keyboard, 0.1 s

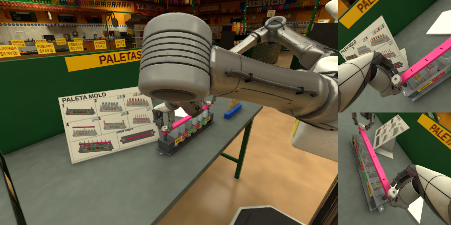R 235 392 939, 0 100 0, -100 0 7, 33, tips 15 26 134, 26 75 136, 7 75 135, -11 44 72. L -24 392 647, 0 100 0, 70 0 -71, 33, tips 14 -26 134, 26 -75 135, 7 -75 135, -11 -43 71. Base. Camera 1328, -1 44 90, 100 1 0

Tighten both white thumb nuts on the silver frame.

R> d1 e1 x6 thumb -1 -1 0 index 0 -4 0 middle 0 -4 0 L> e1 x7 thumb 1 -3 0 index 0 3 0 middle 0 3 0
